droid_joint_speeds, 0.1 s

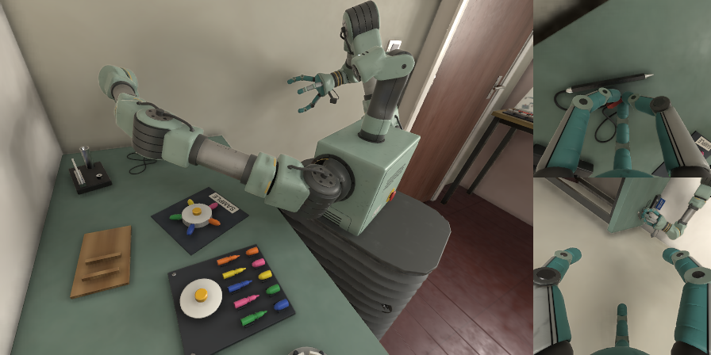R joints 154 -8 128 129 39 122 -10, 419 -213 1034, 52 76 -40, 20 34 92, 125, tips 0 -71 147, 61 35 147, -61 35 147. L joints 108 38 -103 54 -103 120 -134, 593 320 878, -8 -25 -97, -32 -91 26, 6, tips 0 8 145, 11 -5 146, -11 -5 146. Torso joints 158. Base. Camera -161 648 1324, 51 -64 -57, -74 -67 10

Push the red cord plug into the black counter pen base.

[0.21, 0.17, 0.25, 0.00, 0.22, -0.52, 0.35, 0.24, 0.000, 0.018, 0.006, -0.043, -0.029, 0.006, 0.037, -0.016, 0.007, 0.00, 0.01, 0.00, 0.01, 0.00, 0.00, 0.00, 1.00, 0.000, 0.000, 0.000, 0.000, 0.000, 0.000, 0.000, 0.000, 0.000, -0.001, 0.000, 0.000, 0.00]
